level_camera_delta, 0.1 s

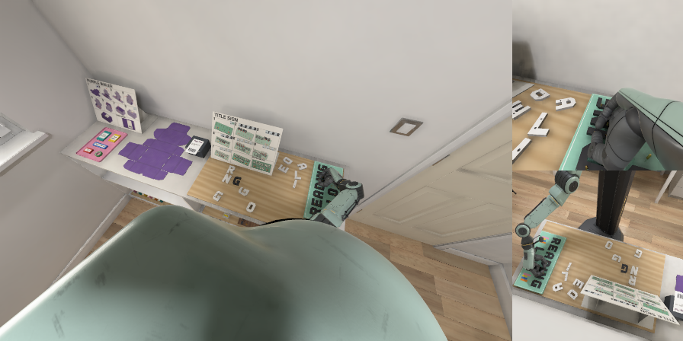R 381 904 493, -45 87 19, 40 0 91, 1, tips 22 41 129, 24 68 131, 8 54 76, -13 51 67. Base. Head 41 58. Camera 937, 0 85 52, 100 0 0

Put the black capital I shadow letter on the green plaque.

R500502500500500499499t501510495i502491495m500499501r500499500 B500500500
